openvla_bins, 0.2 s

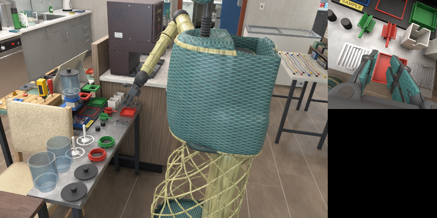R -266 -46 1869, -52 72 46, 14 -45 88, 30. Base. Camera 952, 4 -88 -46

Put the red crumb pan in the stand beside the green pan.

142 143 127 128 128 128 69 128 128 128
